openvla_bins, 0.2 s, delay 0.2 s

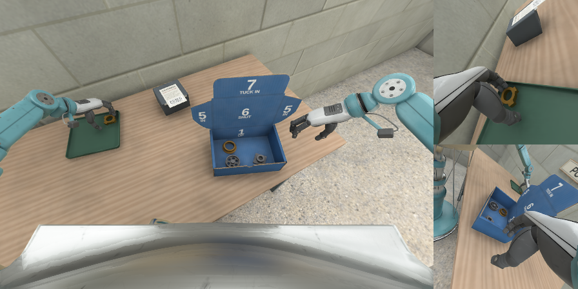R 294 -29 560, -2 50 87, -98 -16 7, 60, tips 15 10 124, 21 84 126, 4 85 125. L -462 -102 715, 1 48 88, -39 81 -43, 65, tips 15 -7 124, 21 -86 125, 4 -87 125. Base. Head 0 60. Camera 594, 0 -50 -87

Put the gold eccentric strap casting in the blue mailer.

128 128 128 128 128 128 159 128 128 128 128 128 128 128 128 128 128 128 130 128 128 128 170 128 128 128 128 128 129 128 128 128 128 128 128 128 128
